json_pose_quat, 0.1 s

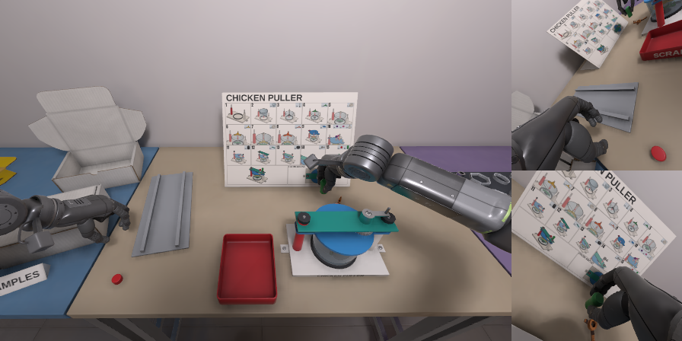R 545 -153 98, 5 1 -100, 99 9 6, 15, tips 15 32 124, 24 62 125, 6 63 125, -10 43 56, -22 41 51. L 361 387 74, 4 -2 -100, -86 50 -5, 31, tips 15 -24 124, 23 -70 125, 6 -70 125, -10 -40 66, -22 -39 60. Base. Camera 86 9 545, 75 6 -66, 8 -100 0
{"right": {"position": [0.545, -0.153, 0.098], "rotation": [0.017, 0.676, 0.737, 0.022], "gripper": 0.015, "thumb": [0.015, 0.032, 0.124], "index": [0.024, 0.062, 0.125], "middle": [0.006, 0.063, 0.125], "ring": [-0.010, 0.043, 0.056], "little": [-0.022, 0.041, 0.051]}, "left": {"position": [0.361, 0.387, 0.074], "rotation": [0.013, -0.499, 0.866, -0.022], "gripper": 0.031, "thumb": [0.015, -0.024, 0.124], "index": [0.023, -0.070, 0.125], "middle": [0.006, -0.070, 0.125], "ring": [-0.010, -0.040, 0.066], "little": [-0.022, -0.039, 0.060]}, "base": [0.000, 0.000, 0.000]}

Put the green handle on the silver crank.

{"right": {"position": [0.513, -0.176, 0.148], "rotation": [0.013, 0.676, 0.737, 0.024], "gripper": 0.000, "thumb": [0.015, 0.044, 0.120], "index": [0.023, 0.057, 0.123], "middle": [0.006, 0.057, 0.123], "ring": [-0.011, 0.042, 0.056], "little": [-0.021, 0.041, 0.051]}, "left": {"little": [-0.021, -0.039, 0.060]}}
